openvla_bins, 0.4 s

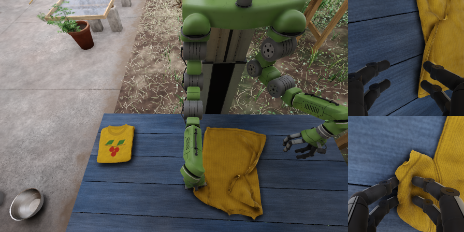R 108 345 886, 14 53 83, 98 -20 -4, 19, tips 18 -18 146, 18 17 147, -18 18 147, -18 -19 146. L 569 164 837, -35 62 71, -89 -46 -4, 53, tips 19 35 146, 18 -34 147, -18 -35 147, -18 34 147. Base. Camera 1750, -6 -55 -83

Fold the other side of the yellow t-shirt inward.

132 127 128 128 126 129 9 128 131 128 128 123 128 128 124 128 128 132 128 128 128 128 128 128 128 109 128 128 128 128 128 128 128 128 128 128 128 128 128 128 128
